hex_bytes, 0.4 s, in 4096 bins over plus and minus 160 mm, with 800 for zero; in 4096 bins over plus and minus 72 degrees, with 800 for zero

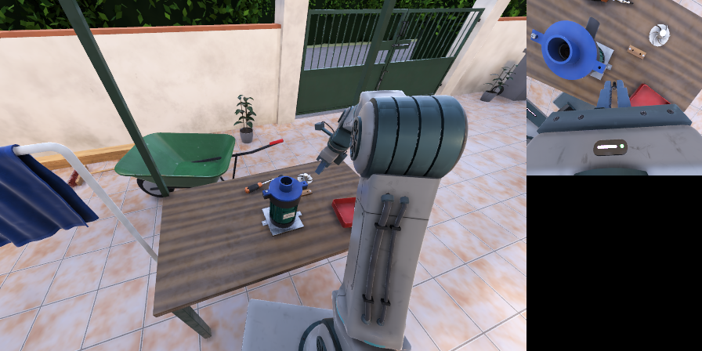R 216 472 552, -21 96 17, 67 1 74, 10. Base. Head 7 42. Camera 751, 0 67 74, 100 0 0

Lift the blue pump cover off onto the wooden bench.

9666CB8D07DC585921EFB800800800800800
